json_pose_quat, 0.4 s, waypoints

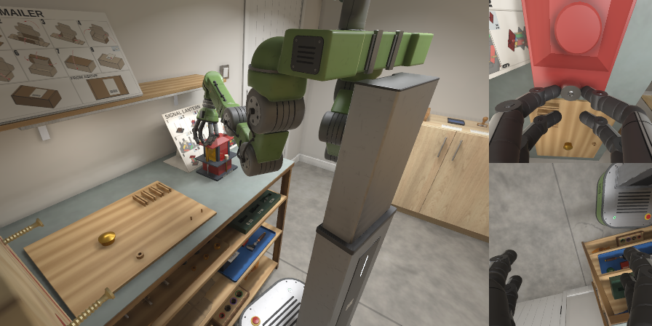R 164 -464 89, 0 0 -100, 0 100 0, 126, tips 18 -74 147, 18 74 147, -18 74 147, -18 -74 147. L 552 113 186, -9 28 -96, -95 -31 0, 23, tips 18 20 147, 18 -20 147, -18 -19 147, -18 20 147. Base. Camera -325 650 635, 66 -58 -48, -65 -76 3
{"right": {"position": [0.164, -0.464, 0.089], "rotation": [0.002, 0.001, -1.000, 0.000], "gripper": 0.126, "thumb": [0.018, -0.074, 0.147], "index": [0.018, 0.074, 0.147], "middle": [-0.018, 0.074, 0.147], "ring": [-0.018, -0.074, 0.147]}, "left": {"position": [0.552, 0.113, 0.186], "rotation": [0.087, -0.799, 0.583, 0.119], "gripper": 0.023, "thumb": [0.018, 0.020, 0.147], "index": [0.018, -0.020, 0.147], "middle": [-0.018, -0.019, 0.147], "ring": [-0.018, 0.020, 0.147]}, "base": [0.000, 0.000, 0.000]}

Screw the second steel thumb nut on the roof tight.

{"right": {"rotation": [0.002, 0.001, -1.000, 0.001]}, "left": {"position": [0.552, 0.114, 0.185], "rotation": [0.085, -0.792, 0.592, 0.120], "thumb": [0.018, 0.019, 0.147], "index": [0.018, -0.020, 0.148], "middle": [-0.018, -0.011, 0.147], "ring": [-0.018, 0.011, 0.147]}}
